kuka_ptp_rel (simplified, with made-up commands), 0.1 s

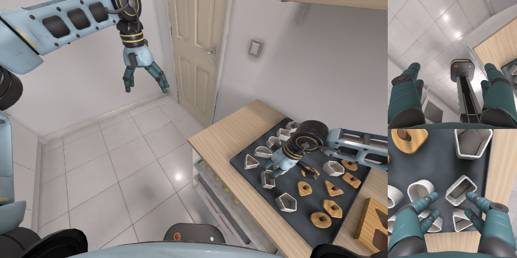R joints -48 105 30 129 -94 69 105, 359 -301 68, 0 0 -100, -57 82 0, 48, tips 19 -32 131, 19 32 131, -19 32 131, -19 -32 131. L joints 120 31 -106 71 -66 98 -52, 545 191 312, 0 0 -100, 0 -100 0, 112, tips 19 66 131, 19 -66 131, -19 -66 131, -19 66 131. Torso joints 732. Base. Head 3 49. Camera 132 4 569, 65 3 -76, 5 -100 0

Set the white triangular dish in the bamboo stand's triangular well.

R: GRIP(48.3)
SET_base({forward 3.0, left 3.2, turn_left 1.86})
